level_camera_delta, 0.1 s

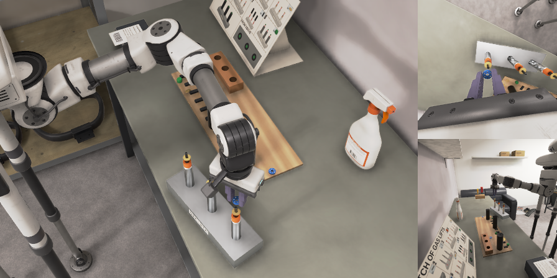R 22 979 609, 0 100 1, -87 0 50, 19. Base. Camera 1209, -3 78 63, 100 4 0

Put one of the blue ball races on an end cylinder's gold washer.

R498520502500500500495 B500500500
